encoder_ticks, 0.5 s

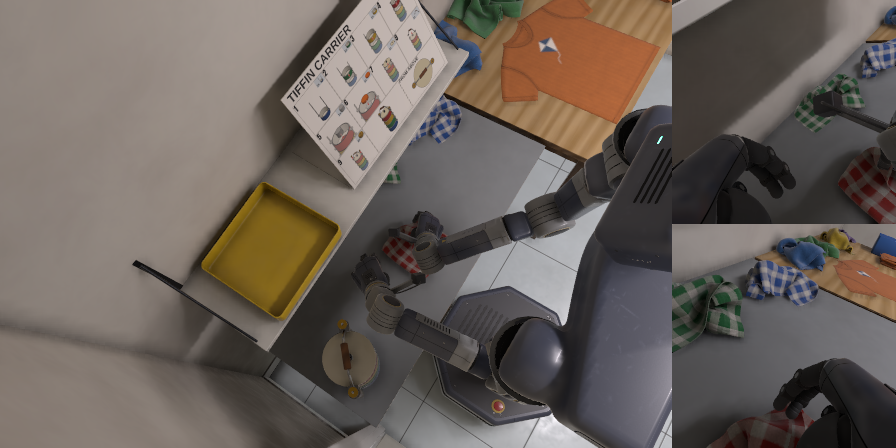R joints -33 18 -17 51 -35 -83 146, 443 -63 51, 34 5 -94, 14 -99 0, 42, tips 15 18 124, 24 75 125, 6 76 126, -10 40 66, -21 39 59. L joints 44 -4 -36 102 30 -70 -32, 432 130 203, -1 -23 -97, -91 41 -8, 35, tips 15 -22 125, 24 -72 125, 6 -72 125, -10 -40 66, -22 -39 60. Torso joints 803. Base. Camera 204 371 1484, 29 -21 -93, -82 -56 -13
1672,2256,1855,2627,1652,1102,3712,42,15,18,124,24,75,125,6,76,126,-10,40,66,-21,39,59,2545,2006,1639,3211,2391,1255,1679,35,15,-22,125,24,-72,125,6,-72,125,-10,-40,66,-22,-39,60,803,0,0,2048

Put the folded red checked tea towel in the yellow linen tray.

1663,2273,1854,2558,1656,1143,3746,42,15,18,124,24,75,125,6,76,125,-10,40,66,-21,39,59,2546,2009,1641,3219,2392,1243,1683,34,15,-23,125,24,-72,125,6,-71,125,-10,-40,66,-21,-39,59,803,0,0,2048
